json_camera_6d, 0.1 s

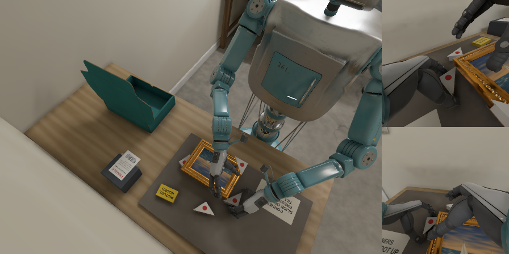R 140 215 799, 46 81 37, -68 59 -44, 96, tips 15 -12 123, 21 106 124, 4 107 125. L 190 295 861, -39 19 90, 62 -68 40, 78, tips 15 0 124, 22 -93 125, 4 -94 125. Base. Camera 922, -1 -52 -85
{"right": {"position": [0.140, 0.215, 0.799], "rotation": [0.571, 0.051, -0.819, -0.681, 0.587, -0.438], "gripper": 0.096, "thumb": [0.015, -0.012, 0.123], "index": [0.021, 0.106, 0.124], "middle": [0.004, 0.107, 0.125]}, "left": {"position": [0.190, 0.295, 0.861], "rotation": [-0.686, -0.713, -0.144, 0.617, -0.675, 0.404], "gripper": 0.078, "thumb": [0.015, 0.000, 0.124], "index": [0.022, -0.093, 0.125], "middle": [0.004, -0.094, 0.125]}, "base": [0.000, 0.000, 0.000]}

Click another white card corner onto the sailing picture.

{"right": {"position": [0.140, 0.215, 0.799], "rotation": [0.571, 0.051, -0.819, -0.681, 0.587, -0.438], "gripper": 0.096, "thumb": [0.015, -0.012, 0.123], "index": [0.021, 0.106, 0.124], "middle": [0.004, 0.107, 0.125]}, "left": {"position": [0.189, 0.295, 0.862], "rotation": [-0.686, -0.713, -0.144, 0.617, -0.675, 0.406], "gripper": 0.078, "thumb": [0.015, 0.000, 0.124], "index": [0.021, -0.093, 0.125], "middle": [0.004, -0.094, 0.126]}, "base": [0.000, 0.000, 0.000]}
